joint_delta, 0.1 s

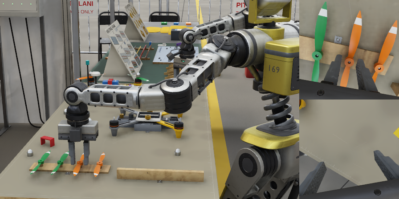R joints 100 9 -108 81 -78 75 -31, 465 3 94, 1 0 -100, 99 17 1, 96. L joints 121 121 -115 78 -105 89 -79, 149 683 30, 0 0 -100, -65 -76 0, 30. Torso joints 422. Base. Camera -1071 1308 619, 78 -56 -28, -59 -81 0

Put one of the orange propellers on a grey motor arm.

L500500500500500500500470 B500500500
